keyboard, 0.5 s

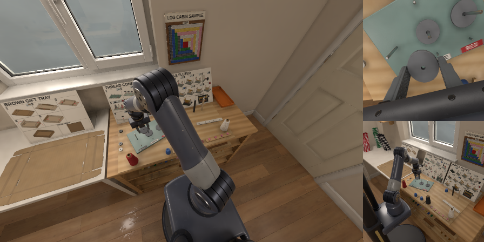R -243 645 449, 1 100 1, 88 -1 47, 50. Base. Camera 1533, 0 78 63, 100 0 0

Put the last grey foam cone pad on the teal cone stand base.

> a62 f17 s10 x1
